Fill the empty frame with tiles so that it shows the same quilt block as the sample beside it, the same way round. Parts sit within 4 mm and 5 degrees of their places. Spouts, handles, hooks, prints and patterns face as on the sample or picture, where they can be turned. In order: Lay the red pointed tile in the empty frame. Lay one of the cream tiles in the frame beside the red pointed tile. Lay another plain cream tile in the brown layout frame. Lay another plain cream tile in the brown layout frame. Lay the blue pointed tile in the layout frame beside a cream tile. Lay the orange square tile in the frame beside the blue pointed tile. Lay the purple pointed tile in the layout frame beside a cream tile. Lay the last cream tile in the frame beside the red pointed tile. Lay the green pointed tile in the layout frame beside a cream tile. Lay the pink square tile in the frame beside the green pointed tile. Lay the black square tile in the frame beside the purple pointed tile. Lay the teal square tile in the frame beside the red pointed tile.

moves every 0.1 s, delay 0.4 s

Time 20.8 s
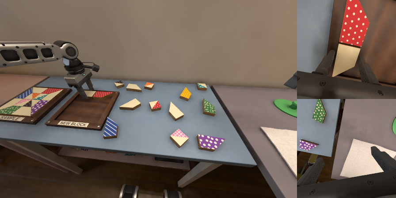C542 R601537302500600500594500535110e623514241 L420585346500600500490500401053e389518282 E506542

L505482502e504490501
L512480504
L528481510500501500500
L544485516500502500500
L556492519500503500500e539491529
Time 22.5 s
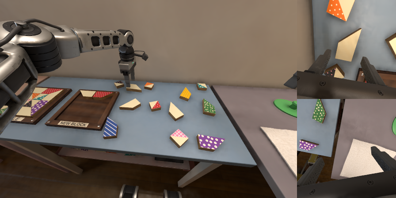C542 R601537302500600500594500535110e623514241 L474579365500600500481500402070e434518305 E506542

hold
L500506501500501500500
L501513501
L501516500
L500515500
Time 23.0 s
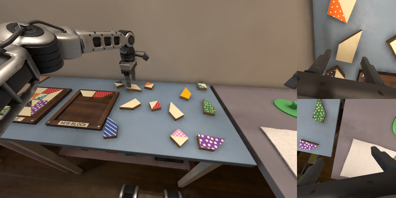C542 R601537302500600500594500535110e623514241 L474580365500600500481500402070e435518305 E506542

L500511500
L500506501500500500460
L500501500500500500460
L500500500500500500460
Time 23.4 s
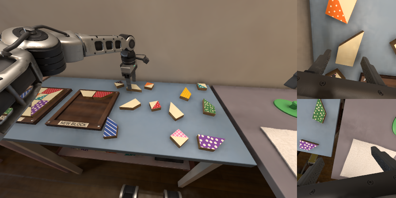C542 R601537302500600500594500535110e623514241 L475584365500600500480500402070e435520306 E506542

L500500500500500500490
L500499500500500500490
L500494500500500500490
L499487499
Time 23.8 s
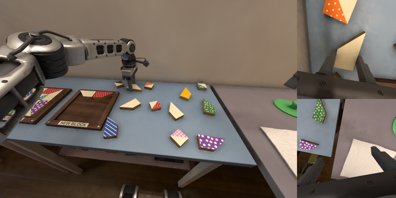C542 R601537302500600500594500535110e623514241 L475587366500600500480500402046e435522306 E506542

L497481496e493486496
L492478491e485482494
L482480478500499500500e467479489
L472485464500498500500e450479482
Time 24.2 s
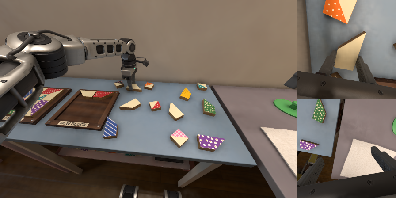C542 R601537302500600500594500535110e623514241 L475586365500600500480500402046e435522306 E506542

L464491454500498500500e442483475
L461497450499498500500e442489470
L460501449499497500500e445496467
L460501448499497500500e448500463
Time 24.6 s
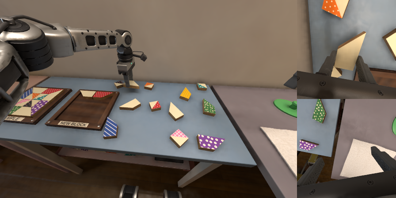C542 R601537302500600500594500535110e623514241 L470578361500600500481500402046e427514303 E506542

L460502448499497500500e452503459
L461503449499498500500
L463506453499498500500
L467507458499498500500
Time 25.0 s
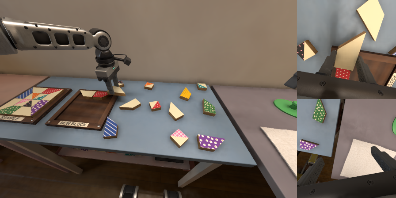C542 R601537302500600500594500535110e623514241 L454576340500600501484501401046e402509291 E506542

L478506471
L488504485499499501500
L495502495
hold
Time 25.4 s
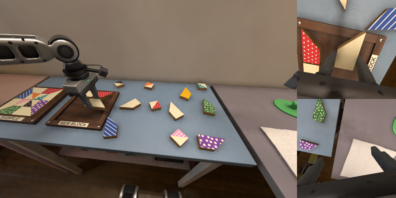C542 R601537302500600500594500535110e623514241 L438577319501600501488501401046e382513272 E506542

hold
L500501499
L500503499500499499500
L500507499
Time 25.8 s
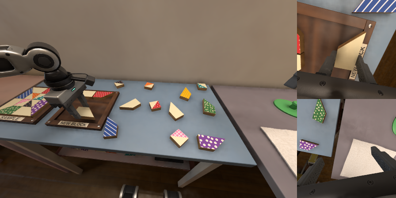C542 R601537302500600500594500534110e623514241 L431579310500600500489500401046e376518264 E506542

L500510499500500500500
L500511500
L501510500
L501508499
L501506499
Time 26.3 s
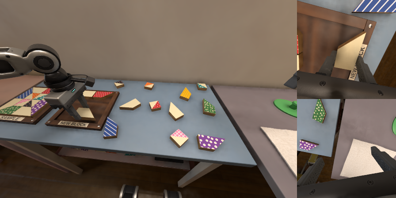C542 R601537302500600500594500535110e623514241 L431581310501600500490500400046e376519263 E506542

L500503499
L500502500500500500510
L500502500500500500508
hold
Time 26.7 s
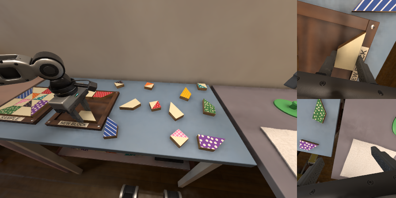C542 R601537302500600500594500535110e623514241 L431585310500600500490500401046e376520264 E506542

hold
hold
hold
L500494500500500500504
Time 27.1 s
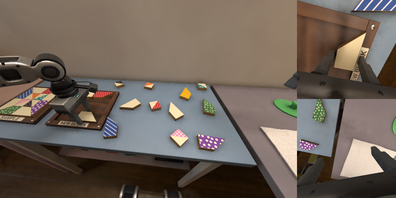C542 R601537302500600500594500535110e623514241 L431586310500600500490500401053e376520264 E506542

L501487500500499500517
L504481501500498500500
L510478505500495500500
L525480511500488500500
L539484517500482500500
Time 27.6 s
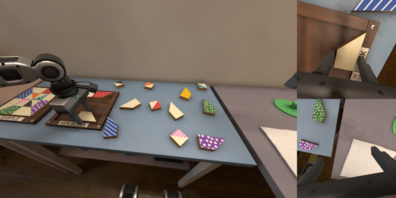C542 R601537302500600500594500535110e623514241 L431585310500600500490500401054e376520264 E506542

L549492521500478500500
L554498523500475500500
L556502523500474499500
L555505523500474499500e548489535
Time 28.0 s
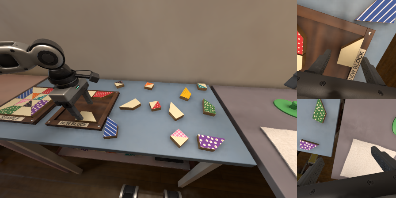C542 R601537302500600500594500535110e623514241 L437576312500600500499500400071e380516268 E506542

L551509522500476499500e548493530
L544513519500479500500
L530512513501485500500
L516507507501492499500
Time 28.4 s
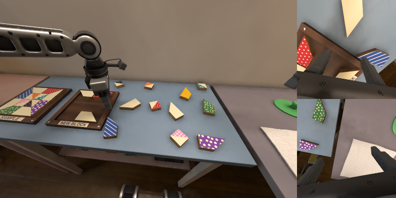C542 R601537302500600500594500535110e623514241 L459575321500600500535500406071e397508286 E506542

L505503504501497499500
L501501501500499500500
hold
hold
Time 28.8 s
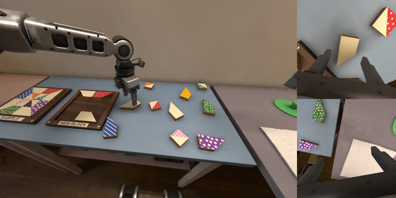C542 R601537302500600500594500535110e623514241 L478579329500600500561500421071e416507297 E506542

hold
hold
L499507500
L499514500
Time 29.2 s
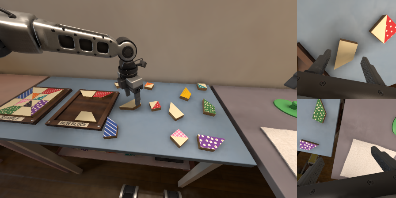C542 R601537302500600500594500535110e623514241 L480580330500600500564500423071e417507298 E506542

L499517500
L500515500
L500510500
L500505500500500500460
L500503500500500500460
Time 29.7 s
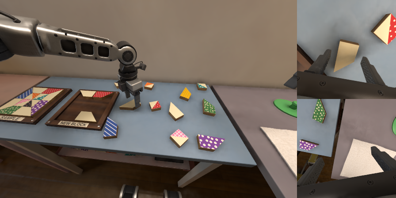C542 R601537302500600500594500535110e623514241 L479584330500600500564500423071e417509298 E506542

L500501500500500500460
L500501500500500500490
L500500500500500500490
L500495500500500500490
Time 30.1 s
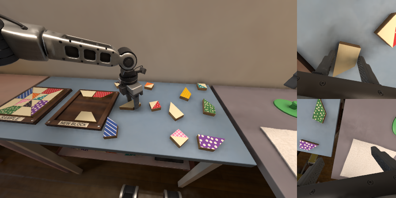C542 R601537302500600500594500535110e623514241 L479587330500600500564500423046e417511299 E506542

L499488500e497492496
L495481499500499500500e494487493
L487478498500496500500
L470480497500491500500
L453485496500485500500
L441492494500482500500
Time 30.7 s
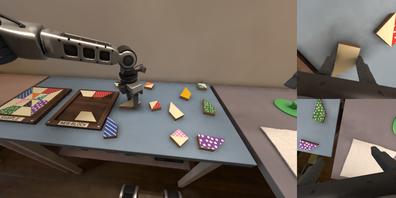C542 R601537302500600500594500534110e623514241 L479585330500600500564500423045e417510299 E506542

L436497493500480500500e453505466
L434500493499479500500e456507463
L434500493499479500500e460513462
L434502493500480501500e462525462
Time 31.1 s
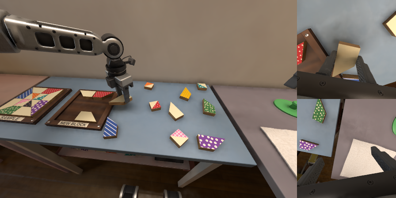C542 R601537302500600500594500535110e623514241 L467577329500600500573500432045e406506292 E506542

L435503494500480501500e468526463
L438505494500481501500
L446507494500483501500
L463506496500489501500
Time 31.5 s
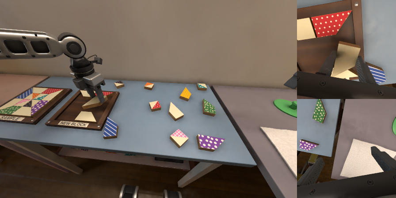C542 R601537302500600500594500535110e623514241 L439576326501600500590499457045e387510276 E506542

L480504499500494500500
hold
L498500500
hold
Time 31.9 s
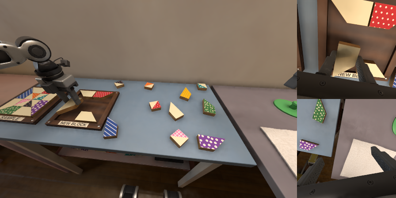C542 R601537302500600500594500535110e623514241 L413578323501600501599499484045e375521261 E506542

hold
L501500500499500501500
hold
L501504500
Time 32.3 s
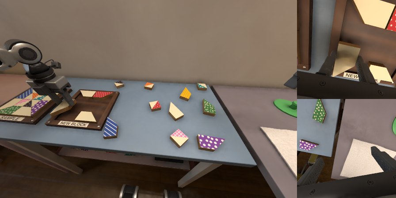C542 R601537302500600500594500534110e623514241 L407579322501600501599499489045e373523258 E506542

L500509499
L500511499
L499511500
L499508500
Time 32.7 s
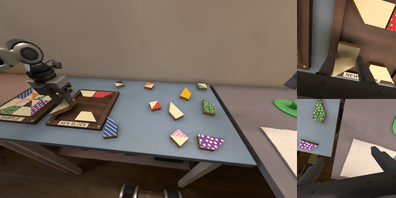C542 R601537302500600500594500535110e623514241 L407580322500600500599500489045e374523259 E506542

L499506499
hold
L500502500500500500510
L500500500500500500508
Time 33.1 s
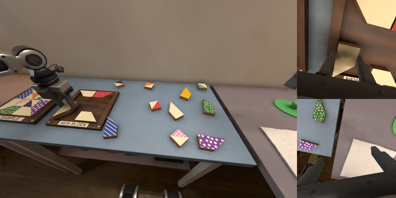C542 R601537302500600500594500535110e623514241 L407584322500600500599500489045e374524259 E506542

hold
hold
hold
hold
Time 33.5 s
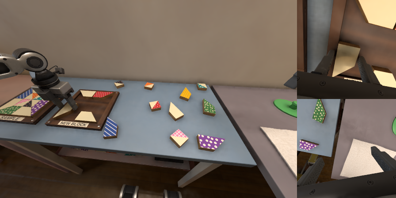C542 R601537302500600500594500535110e623514241 L407585322500600500599500489054e373524259 E506542

hold
L500495500500500500504
L501488500500500500517
L505482498500499500500
L512480494
L528482485500497500500
L545485477500494500500
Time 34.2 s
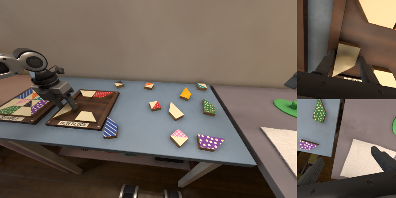C542 R601537302500600500594500535110e623514241 L407585322500600500599500489057e373524259 E506542

L556491472500493500500
L561498469500493500500e511484519
L564503467500492499500e517478525
L563505468500492499500
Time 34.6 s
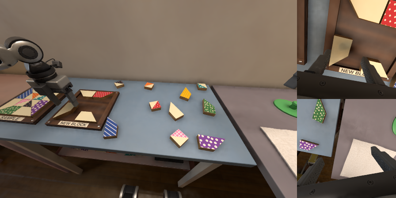C542 R601537302500600500594500535110e623514241 L413577319500600500600500492070e374523259 E506542

L559510470500493499500
L553513473499494499500
L536512481499495499500
L520508490e516493514
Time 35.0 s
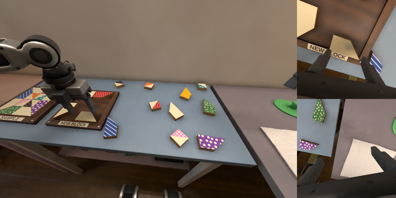C542 R601537302500600500594500535110e623514241 L439575306499600501600501503070e379516267 E506542

L508504496
hold
hold
hold
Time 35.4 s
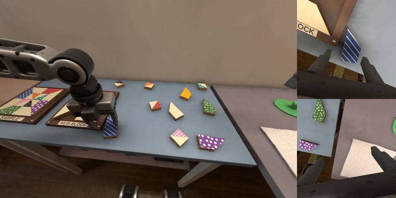C542 R601537302500600500594500535110e623514241 L460579295499600500599501512070e391509281 E506542

L501506501
L501512501
L500516501
L500515500
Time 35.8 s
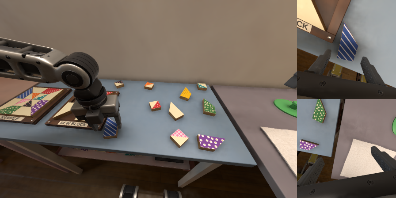C542 R601537302500600500594500535110e623514241 L462580294500600500599500513070e393508282 E506542

L500510500
L500505500500501500460
L500502500500501500460
L500501500500500500460
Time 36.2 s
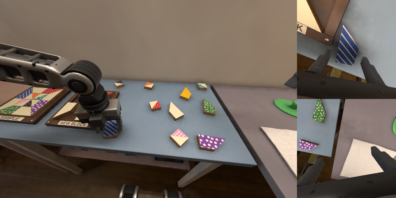C542 R601537302500600500594500535110e623514241 L462585294500600500599500513070e394509284 E506542

L500500500500500500490
L500499500500500500490
L500494500500500500490
L500488500
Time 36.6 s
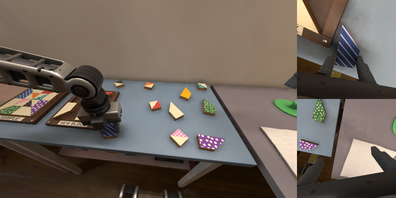C542 R601537302500600500594500535110e623514241 L462587294500600500599500512045e394511285 E506542

L500482500
L500478501
L496480503
L490485507500501500500
L477492517500503500500e483504483
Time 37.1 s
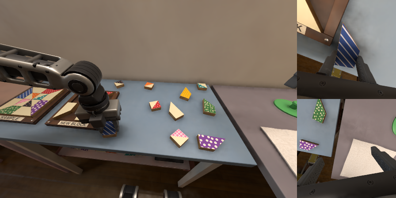C542 R601537302500600500594500535110e623514241 L462584294500600500599500512045e394510284 E506542

L465497527500504500500e478511479
L456500534500505500500e476516477
L451500537501505500500e480516478
L450500538501506501500e485513482
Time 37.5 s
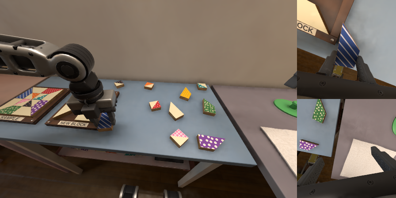C542 R601537302500600500594500535110e623514241 L459576296500600500599500510045e391508280 E506542

L450500538500506501500e490510488
L450501539500506501500e494508493
L450503539501506501500e498506499
L453506536501506501500e500504502
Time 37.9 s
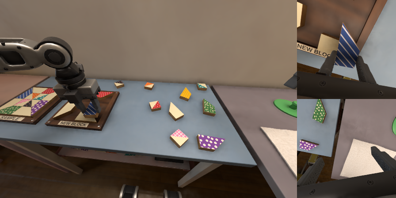C542 R601537302500600500594500535110e623514241 L440576311501600500600499503045e381514271 E506542

L459507532501505501500
L472506522
L486503512500502501500
L495501505
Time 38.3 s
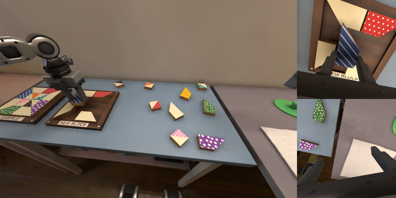C542 R601537302500600500594500535110e623514241 L418577327501600500600499494045e378518267 E506542

hold
hold
hold
L501501500501500500500
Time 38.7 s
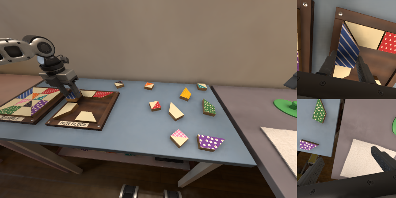C542 R601537302500600500594500534110e623514241 L408579335500600500599500490045e379519269 E506542

L501502501
L500504501
L501507500
L502508499
L502508498
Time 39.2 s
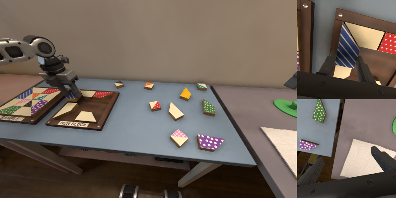C542 R601537302500600500594500535110e623514241 L408579336500600501599500490045e379519269 E506542

L502508499
L501507500
L500505501
L499504501
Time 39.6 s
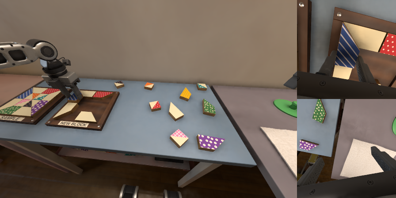C542 R601537302500600500594500535110e623514241 L409582336500600501599500490045e379520270 E506542

L499503501
L500501501500500500510
L500500500500500500508
hold
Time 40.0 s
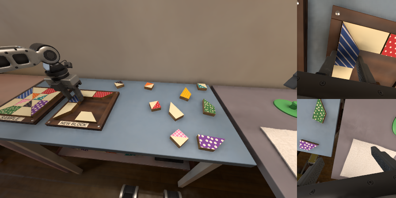C542 R601537302500600500594500535110e623514241 L409585336500600501599500490045e379521270 E506542

hold
hold
hold
L500494500
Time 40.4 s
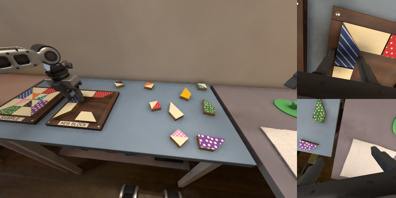C542 R601537302500600500594500535110e623514241 L409586336500600500599500490053e379521270 E506542

L500486500
L500476500
L500470500
L500473500e501491498
L500482500e501492498
L500492500
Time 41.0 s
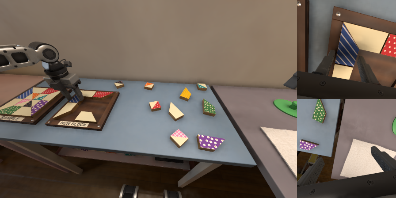C542 R601537302500600500594500535110e623514241 L409583336500600501599500490053e379520270 E506542

L500498500500500500500
hold
hold
B500500496
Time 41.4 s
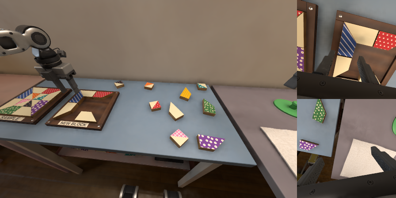C542 R601537302500600500594500534110e623514241 L409572336500600501599500490053e380517269 E506542

B500500485
B500500469
L501500501 B500500454
R501500499 B500500442
R501500499 L501500501 B500500434
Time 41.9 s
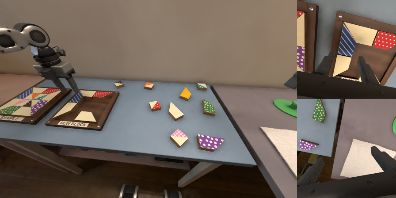C542 R601537302500600500594500535110e623514241 L409571336500600501599500490053e380517269 E506542

L501500500 B500500431
B500500432
B500500437
B500500447
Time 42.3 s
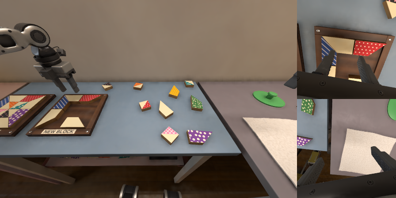C542 R601537302500600500594500534110e623514241 L409571336500600501599500490053e380517269 E506542

B500500460
L499500500 B500500475
R499500501 B500500490
L498500499
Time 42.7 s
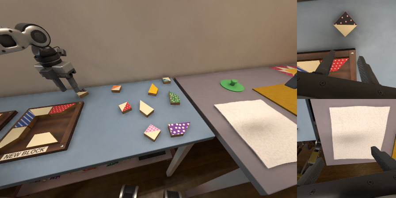C542 R601537301500600500594500535110e623514241 L409571336500600501599500490053e380517269 E506542

R499500501
hold
hold
hold
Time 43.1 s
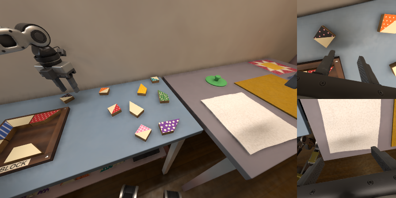C542 R601537302500600500594500535110e623514241 L409571336500600501599500490053e380517269 E506542

hold
E510502
E535507
E565514
E587519
